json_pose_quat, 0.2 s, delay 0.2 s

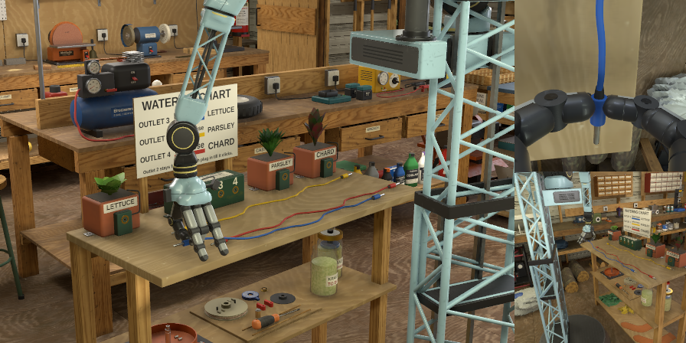R 246 639 44, -8 -2 -100, -97 -24 9, 6, tips 0 -17 157, 30 103 173, 0 12 159, -30 103 173. Base. Camera -1471 1229 735, 88 -40 -27, -41 -91 0
{"arm": {"position": [0.246, 0.639, 0.044], "rotation": [0.034, 0.788, -0.615, -0.028], "gripper": 0.006, "thumb": [0.000, -0.017, 0.157], "index": [0.030, 0.103, 0.173], "middle": [0.000, 0.012, 0.159], "ring": [-0.030, 0.103, 0.173]}, "base": [0.000, 0.000, 0.000]}

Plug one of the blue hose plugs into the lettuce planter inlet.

{"arm": {"position": [0.270, 0.652, 0.076], "rotation": [0.072, 0.695, -0.711, -0.079], "gripper": 0.000, "thumb": [0.000, 0.002, 0.145], "index": [0.030, 0.108, 0.170], "middle": [0.000, -0.017, 0.138], "ring": [-0.030, 0.108, 0.170]}}
